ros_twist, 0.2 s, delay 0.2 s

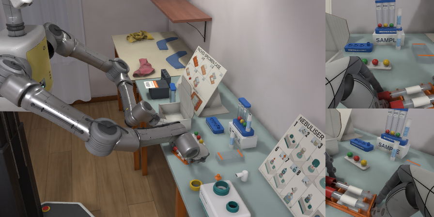R 752 -46 23, -24 35 -91, 82 57 0, 2, tips 16 38 135, 17 64 136, 7 47 81, -11 44 72. L 684 75 27, 33 -39 -86, -77 -64 -1, 5, tips 16 -36 134, 17 -66 135, 7 -49 67, -11 -47 60. Base. Camera 657 -1283 965, -3 88 -48, 100 3 0

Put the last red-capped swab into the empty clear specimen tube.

right_twist: {linear: {x: 0.000, y: 0.000, z: 0.000}, angular: {x: 0.00, y: 0.00, z: 0.00}}
right_gripper: {position: 0.001}
right_thumb: {thumb_x: 0.000, thumb_y: 0.000, thumb_z: 0.000}
right_index: {index_x: 0.000, index_y: 0.000, index_z: 0.000}
right_middle: {middle_x: 0.000, middle_y: 0.000, middle_z: 0.000}
right_ring: {ring_x: 0.000, ring_y: 0.000, ring_z: 0.000}
left_twist: {linear: {x: 0.000, y: 0.000, z: 0.000}, angular: {x: 0.00, y: 0.00, z: 0.00}}
left_gripper: {position: 0.006}
left_thumb: {thumb_x: -0.025, thumb_y: 0.055, thumb_z: 0.015}
left_index: {index_x: -0.010, index_y: -0.056, index_z: 0.015}
left_middle: {middle_x: 0.000, middle_y: 0.000, middle_z: 0.000}
left_ring: {ring_x: 0.000, ring_y: 0.000, ring_z: 0.000}
cmd_vel: {linear: {x: 0.000, y: 0.000}, angular: {z: 0.00}}
